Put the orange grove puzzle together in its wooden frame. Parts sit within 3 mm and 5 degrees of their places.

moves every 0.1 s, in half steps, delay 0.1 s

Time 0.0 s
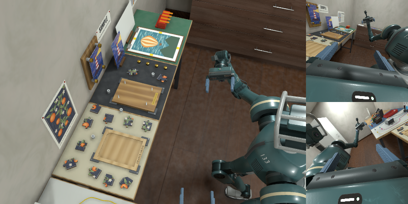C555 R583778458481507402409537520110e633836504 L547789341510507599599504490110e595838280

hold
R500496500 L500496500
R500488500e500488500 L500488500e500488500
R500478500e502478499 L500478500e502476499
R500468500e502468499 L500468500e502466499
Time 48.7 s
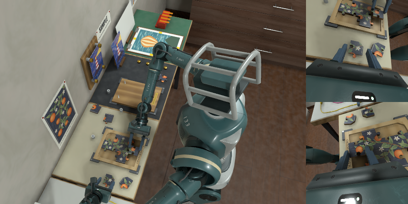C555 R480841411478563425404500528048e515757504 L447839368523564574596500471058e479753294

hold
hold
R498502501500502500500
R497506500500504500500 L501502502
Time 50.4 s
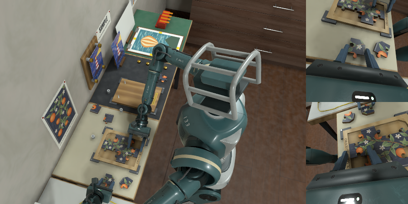C555 R479843410477563426405500530058e515759503 L447844369522564574596500471048e478757296

R517462550500522500500 L500468540500470500500
R526466573500532500500 L501470559500458500500
R531474589500540500500 L499478570501450502500
R532482598500544500500 L500486574501446502500
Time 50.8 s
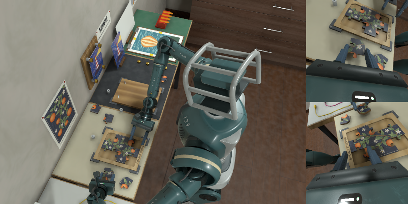C555 R483837421466564431410500544058e523753513 L447839378506564577600500492048e480753293

R534486599500544500500 L500490574500444500500
R535490601500544500500 L499492573500446500500
R534492599499544498500e633508539 L499494570500446503500e465514553
R533494602500544497500e642514524 L499498570500446503500
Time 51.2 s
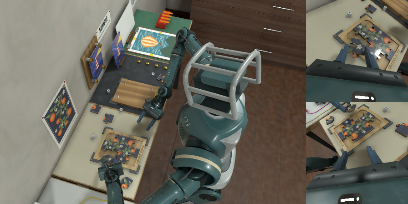C555 R490833443445564446430500572058e548753526 L448836394475564573594499533048e475752299

R536496605502544499500e634500513 L500500567500446500500
R537498607502546499500e610486501 L498500568500446500500
R536498605500546500500 L498502568500448503500
R534500604500546500500 L499504566500448503500
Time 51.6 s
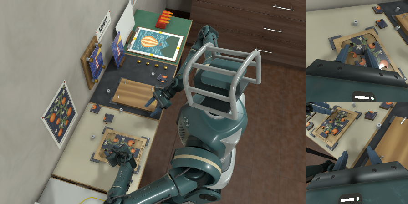C555 R498832466431565468459500591058e577752530 L448836409448564557573499568048e467760316

R536502605500546500500 L500506564500448500500
R536502605500546500500 L501508562500452500500
R536504605500546500500 L501512552501458502500
R536506605500546500500 L501514534501472502500
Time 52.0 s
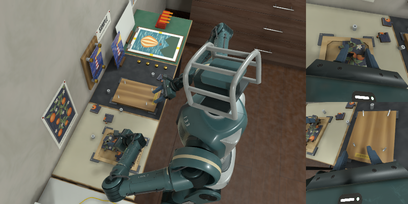C555 R507833489424565494493500600058e593747527 L448838424431564533543500590048e466771340

R536508605499546498500e538486487 L501514522500484500500
R537512604499546498500e533492488 L500508510500492500500e505512514
R539514603502546499500 Le502498509
R534516594502540499500
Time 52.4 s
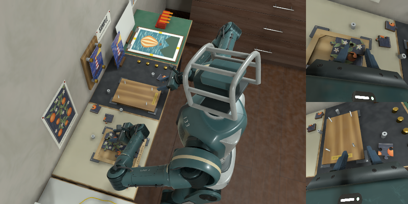C555 R515834513428566521528501596058e601743524 L449840429427564522528500596048e469777351

R531524582499536498500
R522524556499526498500
R513522531500514500500
R505514514500506500500
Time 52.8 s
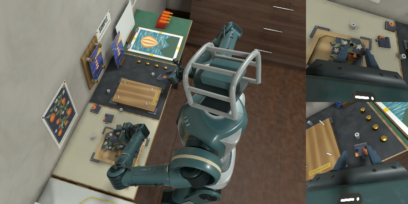C555 R521839531436566539552500585058e601743524 L449840429426564522528500596048e469776351

hold
hold
hold
hold
L500504500
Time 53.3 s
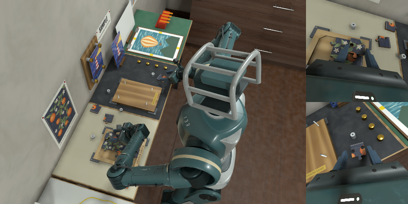C555 R522840532437566540554500584058e599744525 L449840429426564522528500596048e468776351

R499502498 L501508502
R497512502500496500500 L501510502
R493522508502494499500 L501508502
R495524506500496500500 L501506502
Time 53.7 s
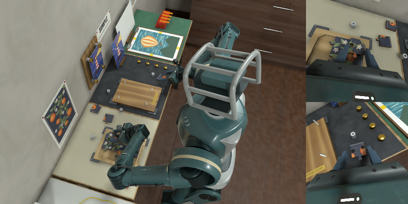C555 R521842533436566539553500585058e599744525 L449842429426564522528500596048e469777351

R500520503500498500500 L500506500
R503512500
R500506500500500500484 L500506500500500500510
hold
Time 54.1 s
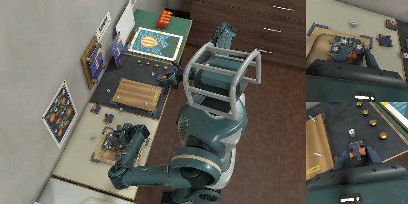C555 R521846533436566539551500586058e595746527 L449843430426564522528500596050e469778352

hold
hold
L499500498
R500494500500500500492 L499496498
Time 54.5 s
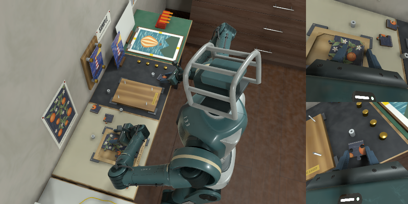C555 R521846533436566539552500586048e595746527 L449843430426564522528500596058e469778352

R498486497500498500500 L500490497500502500500
R490466483500492500500 L504484482500516500500
R480446463500486500500 L508484464500532500500
R466446438500476500500 L512486449500544500500
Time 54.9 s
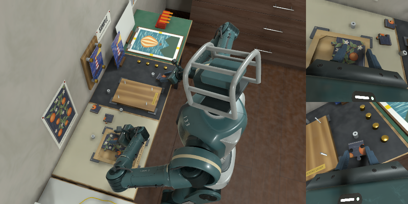C555 R519841531434566536548500588048e598745526 L449841427428564528537500593058e468776348

R455456419500466500500 L517490443499550498500
R449466411501462502500 L518494440499552498500
R448474406501462502500 L518496440499554498500
R449480404500460500500 L519498439499554498500
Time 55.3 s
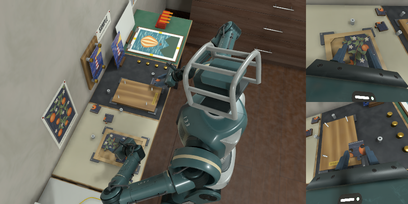C555 R511832515428566521528500596048e600743525 L452838416442564550565500576058e466766326

R448482402499460498500 L520498436500554500500
R447486405500460500500 L520498436500556500500
R448490402500460500500 L519500434499556498500
R450494405500460500500 L520500436499556498500
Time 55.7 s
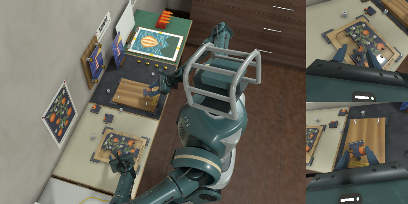C555 R499828494425566498498500600048e591747528 L457838402467564569590501543058e472756305

R447494405500460500500 L521500435499558498500
R448496406502460499500 L522502432499556498500
R450498405502460499500 L522502432499556498500
R450500405500460500500 L520502433499558498500e521504477
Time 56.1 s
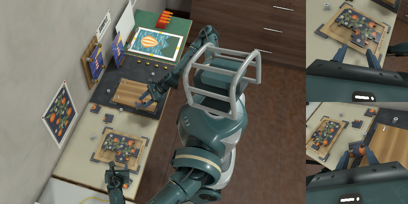C555 R486827469430566473464500593048e575753529 L461838385503565576600501496058e480751293

R451502407500462500500 L520502433499558498500
R451504407500462500500 L521504437499552498500
R451506407500462500500 L517504445499546498500
R451508407500460500500 L513504461499534498500
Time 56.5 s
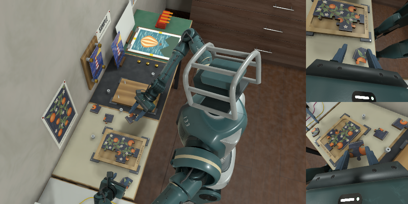C555 R475827448441566454438500579048e552756527 L466838370533566568590501456058e483752289

R451510410500462500500 L509504476499522498500
R452512411500462500500 L503504488500510500500
R452516408500462500500 L500502497
R453520413502464499500
